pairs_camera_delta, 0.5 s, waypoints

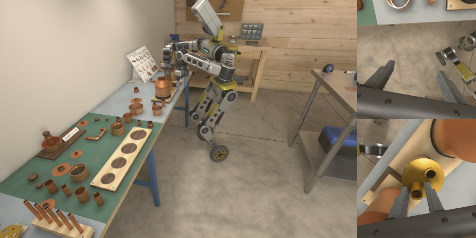R -92 -377 1574, 2 82 57, -76 38 -53, 32. L 24 -221 1208, 2 83 56, 51 -49 71, 85. Base. Camera 720, -2 -82 -57

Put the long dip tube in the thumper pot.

R: position x=-4 y=-33 z=-12 | base forward=+0 left=+0 turn_left=+0.0
